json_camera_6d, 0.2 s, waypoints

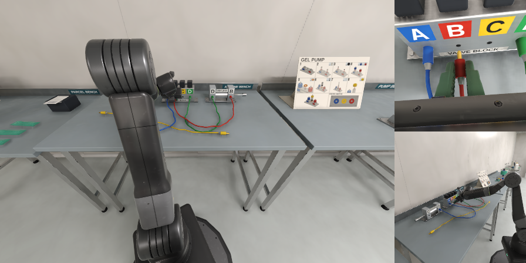R -143 -207 832, 0 7 100, 100 0 0, 14. Base. Camera 416, 0 -77 -63
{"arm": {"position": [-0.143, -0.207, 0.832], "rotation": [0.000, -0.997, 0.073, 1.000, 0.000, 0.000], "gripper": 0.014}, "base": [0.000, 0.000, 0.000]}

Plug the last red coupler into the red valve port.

{"arm": {"position": [-0.143, -0.219, 0.846], "rotation": [-0.006, -0.998, 0.062, 1.000, -0.006, 0.006], "gripper": 0.000}, "base": [0.000, 0.000, 0.000]}
